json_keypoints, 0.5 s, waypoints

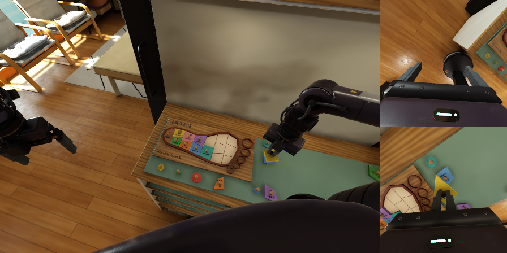R 321 -406 94, 0 0 -100, -84 -54 0, 11. L 435 287 256, 0 0 -100, 0 -100 0, 110. Base. Camera 124 -22 679, 56 -17 -81, -29 -96 0
{"right": {"points": [321.3, -405.9, 213.7, 334.3, -398.2, 93.7, 308.5, -414.6, 93.8]}, "left": {"points": [435.2, 286.6, 375.7, 435.0, 221.8, 255.5, 435.0, 351.8, 255.8]}, "base": [0.0, 0.0, 0.000]}

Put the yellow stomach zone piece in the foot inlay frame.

{"right": {"points": [441.1, -257.1, 209.7, 451.1, -254.7, 89.7, 431.5, -260.6, 89.7]}, "left": {"points": [435.3, 287.6, 375.4, 435.2, 222.6, 255.4, 435.2, 352.6, 255.4]}, "base": [0.0, -0.1, 0.000]}
